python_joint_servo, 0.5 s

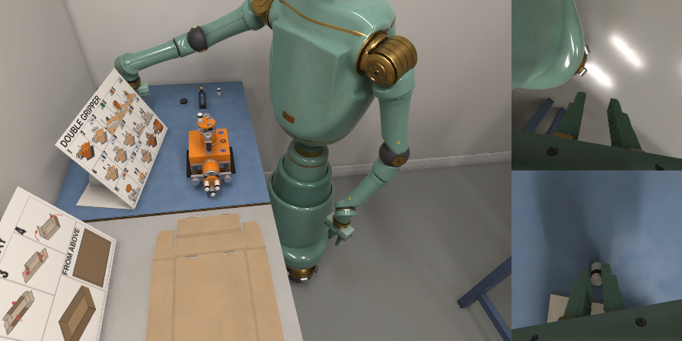R joints 45 48 -33 51 86 -97 -56, 488 -541 835, 1 0 -100, -96 27 -1, 13. L joints -12 19 -35 51 18 -30 36, 74 282 483, 0 0 -100, 2 100 0, 30. Torso joints 377. Base. Camera 823 628 1638, -46 -53 -71, -78 62 3
right.servo_j([0.786, 0.840, -0.582, 0.890, 1.506, -1.686, -0.975])
right.gripper.move(0.013)
left.servo_j([-0.217, 0.327, -0.608, 0.883, 0.315, -0.525, 0.630])
left.gripper.move(0.030)
torso.move(0.377)
base.move(0.000, 0.000, 0.000)

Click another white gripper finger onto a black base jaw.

right.servo_j([0.468, 1.163, -0.529, 1.566, 1.721, -1.739, -0.567])
right.gripper.move(0.000)
left.servo_j([-0.216, 0.328, -0.608, 0.882, 0.316, -0.524, 0.629])
